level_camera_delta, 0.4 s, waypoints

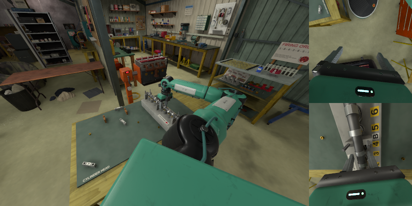R 69 529 625, -9 99 -5, 81 10 58, 42. L -419 91 -222, 1 100 0, 17 0 -98, 110. Base. Head -66 38. Camera 664, 0 62 78, 100 0 0

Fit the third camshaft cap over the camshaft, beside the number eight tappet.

R499453501 L500500501 B500500500 E500500
